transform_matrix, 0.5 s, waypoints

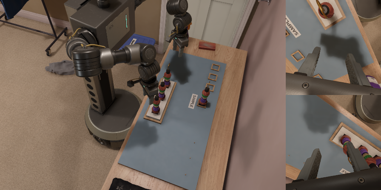R 490 -273 270, 0 0 -100, -84 55 0, 51. L 467 95 269, 0 -1 -100, -83 55 -1, 51. Camera 825 -878 1236, -31 51 -81, 86 52 0
right matrix: -0.548 -0.836 0.002 0.490 -0.836 0.548 -0.005 -0.273 0.003 -0.005 -1.000 0.270; gripper: 0.051
left matrix: -0.553 -0.834 0.002 0.467 -0.833 0.552 -0.010 0.095 0.007 -0.007 -1.000 0.269; gripper: 0.051

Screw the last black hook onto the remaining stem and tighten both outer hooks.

right matrix: -0.548 -0.836 0.002 0.485 -0.836 0.548 -0.005 -0.329 0.003 -0.004 -1.000 0.298
left matrix: -0.552 -0.834 -0.001 0.472 -0.834 0.552 -0.005 0.150 0.005 -0.002 -1.000 0.298
